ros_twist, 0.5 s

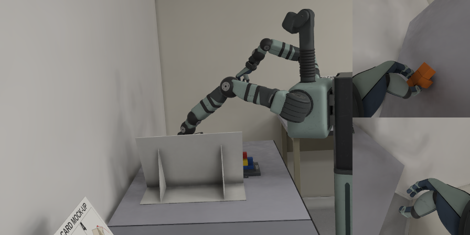R 471 -397 332, -1 0 -100, 100 1 -1, 35, tips 12 15 105, 20 63 106, 5 63 105, -8 34 55. L 658 79 46, -1 1 -100, -92 40 1, 21, tips 13 -23 104, 20 -56 105, 6 -56 105, -8 -34 53. Base. Camera -262 1930 655, 44 -88 -19, -90 -43 -8

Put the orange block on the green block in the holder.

right_twist: {linear: {x: 0.000, y: 0.000, z: 0.000}, angular: {x: 0.00, y: 0.00, z: 0.00}}
right_gripper: {position: 0.035}
right_thumb: {thumb_x: 0.000, thumb_y: 0.000, thumb_z: 0.000}
right_index: {index_x: 0.000, index_y: 0.000, index_z: 0.000}
right_middle: {middle_x: 0.000, middle_y: 0.000, middle_z: 0.000}
right_ring: {ring_x: 0.000, ring_y: 0.000, ring_z: 0.000}
left_twist: {linear: {x: -0.095, y: -0.020, z: 0.085}, angular: {x: -0.01, y: 0.00, z: -0.82}}
left_gripper: {position: 0.006}
left_thumb: {thumb_x: 0.000, thumb_y: 0.000, thumb_z: 0.000}
left_index: {index_x: 0.000, index_y: 0.000, index_z: 0.000}
left_middle: {middle_x: 0.000, middle_y: 0.000, middle_z: 0.000}
left_ring: {ring_x: 0.000, ring_y: 0.000, ring_z: -0.005}
cmd_vel: {linear: {x: 0.000, y: 0.000}, angular: {z: 0.000}}
